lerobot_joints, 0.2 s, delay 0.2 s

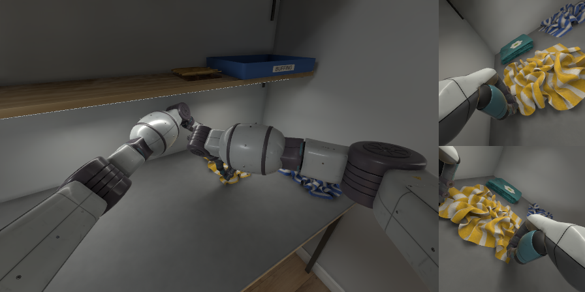R joints 114 14 -93 84 51 -105 120, 818 35 841, 1 -1 -100, 62 -78 1, 0, tips 24 56 152, 30 68 154, 9 57 153. L joints 101 18 -47 41 72 -66 -37, 1025 166 843, 0 -1 -100, -69 73 0, 0, tips 19 -51 153, 31 -57 153, 3 -60 154. Torso joints 371. Base. Head 6 32. Camera 245 9 1343, 85 9 -52, 10 -99 0
{"right_j1.pos": 113.9, "right_j2.pos": 13.6, "right_j3.pos": -92.8, "right_j4.pos": 84.3, "right_j5.pos": 50.7, "right_j6.pos": -105.0, "right_j7.pos": 119.9, "right_grip.pos": 0, "right_thumb_x.pos": 23.9, "right_thumb_y.pos": 56.0, "right_thumb_z.pos": 152.1, "right_index_x.pos": 30.2, "right_index_y.pos": 68.0, "right_index_z.pos": 153.9, "right_middle_x.pos": 9.4, "right_middle_y.pos": 56.6, "right_middle_z.pos": 152.5, "left_j1.pos": 101.3, "left_j2.pos": 18.5, "left_j3.pos": -47.3, "left_j4.pos": 41.4, "left_j5.pos": 72.1, "left_j6.pos": -66.2, "left_j7.pos": -36.8, "left_grip.pos": 0, "left_thumb_x.pos": 18.8, "left_thumb_y.pos": -50.8, "left_thumb_z.pos": 153.0, "left_index_x.pos": 30.5, "left_index_y.pos": -57.0, "left_index_z.pos": 152.9, "left_middle_x.pos": 3.4, "left_middle_y.pos": -59.8, "left_middle_z.pos": 153.9, "t1.pos": 371.2, "forward.pos": 0.0, "left.pos": 0.0, "turn_left.pos": 0.0, "pan.pos": 5.7, "tilt.pos": 31.5}

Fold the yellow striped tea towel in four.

{"right_j1.pos": 114.8, "right_j2.pos": 14.0, "right_j3.pos": -92.6, "right_j4.pos": 86.8, "right_j5.pos": 50.3, "right_j6.pos": -106.0, "right_j7.pos": 119.0, "right_grip.pos": 0, "right_thumb_x.pos": 26.8, "right_thumb_y.pos": 89.3, "right_thumb_z.pos": 134.7, "right_index_x.pos": 28.8, "right_index_y.pos": 44.7, "right_index_z.pos": 143.0, "right_middle_x.pos": 6.6, "right_middle_y.pos": 50.3, "right_middle_z.pos": 148.0, "left_j1.pos": 101.0, "left_j2.pos": 20.2, "left_j3.pos": -47.0, "left_j4.pos": 44.8, "left_j5.pos": 71.9, "left_j6.pos": -67.8, "left_j7.pos": -35.0, "left_grip.pos": 0, "left_thumb_x.pos": 26.4, "left_thumb_y.pos": -88.5, "left_thumb_z.pos": 134.3, "left_index_x.pos": 27.7, "left_index_y.pos": -37.2, "left_index_z.pos": 142.2, "left_middle_x.pos": 7.4, "left_middle_y.pos": -47.8, "left_middle_z.pos": 147.3, "t1.pos": 371.2, "forward.pos": -0.1, "left.pos": -0.1, "turn_left.pos": 0.0, "pan.pos": 5.7, "tilt.pos": 31.6}
